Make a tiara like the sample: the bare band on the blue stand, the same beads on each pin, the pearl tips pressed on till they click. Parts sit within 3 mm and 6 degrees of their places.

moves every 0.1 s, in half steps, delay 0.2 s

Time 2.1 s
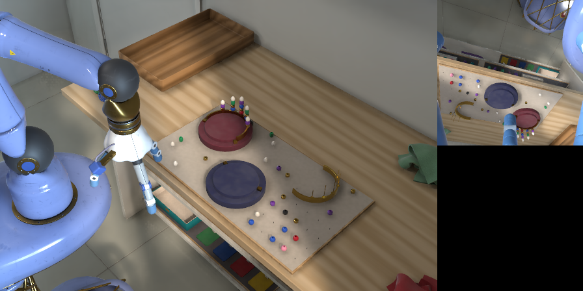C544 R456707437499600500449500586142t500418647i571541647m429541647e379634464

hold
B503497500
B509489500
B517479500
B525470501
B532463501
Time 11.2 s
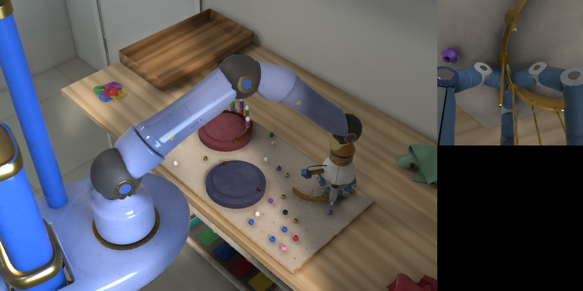C544 R575787497500600500528500596004t500490632i509506632m491503630e509677487

R445464500500530500500t500500499
R421468500500544500500t500499500m500503501
R406478500500552500500i499498498e436442520
R401484501501556503500i498498498e433448521
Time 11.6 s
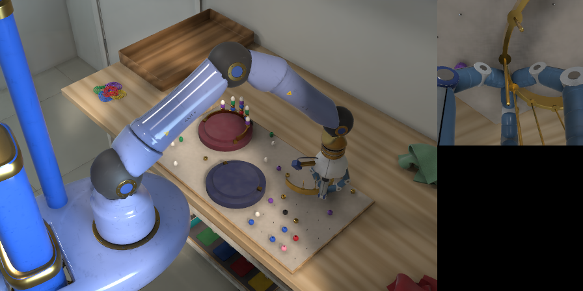C544 R567781497501600500543500591005t500489632i509506633m491504631e504670487

R396486501501558503500t500501500m501501500
R397490499501556503500i496498498
R397494499501556503500m501499499
R396498501499558504500
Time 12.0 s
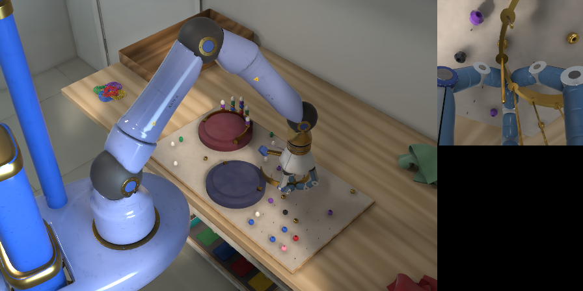C544 R545777497501600501576499565007t500489632i510505633m490506632e489657491

R398500502498556503500i497499498
R399500500499556502500m501501500
R397500499501558503500i498499498
R399500500501556503500e438478500
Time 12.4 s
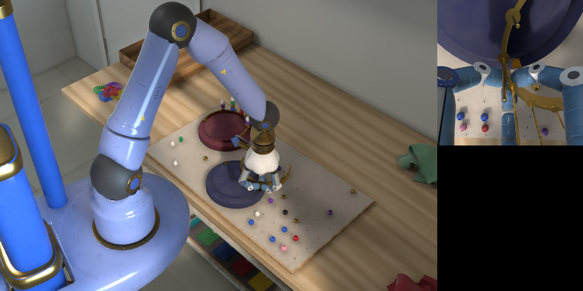C544 R522777497501600500596499527006t500489632i509505633m490505632e475649491

R401500501499554502500t500499500m500501500
R416504500499546502500
R441508499501532503500
R469508499501518503500t500501500m501500500
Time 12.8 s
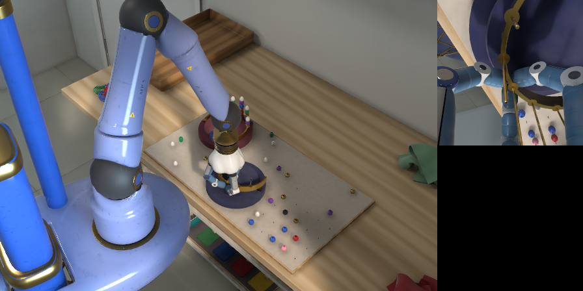C544 R500777497501600500599499484007t500488632i510505633m490505632e461644490

R488502499t500502499i496498497m502499499
Rm503499498
hold
Ri497498498m502500499
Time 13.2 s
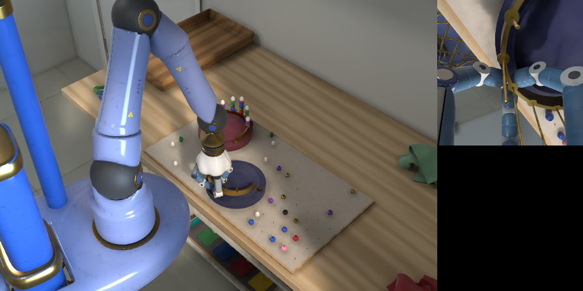C544 R494778497500600500596500473006t500489632i509505632m490505632e457642490

hold
Rm501500500
hold
R503502499
